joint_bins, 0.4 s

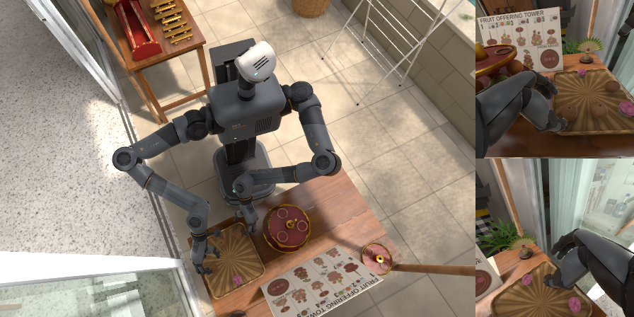R joints 23 89 -40 128 28 -58 131, 587 -307 225, 44 36 -82, 63 -78 0, 45, tips 16 16 123, 26 78 125, 6 77 124, -13 40 67. L joints 89 20 -109 112 29 -78 169, 467 -153 108, 22 -44 -87, -90 -44 0, 56, tips 17 -10 124, 27 -83 125, 6 -83 125, -13 -40 67. Torso joints 624. Base. Camera 616 -182 1335, -36 8 -93, 28 96 -3

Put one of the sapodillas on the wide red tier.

128 128 128 128 128 128 128 122 128 128 128 128 128 128 128 128 128 128 128 128 108 117 138 110 124 114 122 149 128 128 128 128 128 128 128 128 128 128 128 128 128 128 128 128
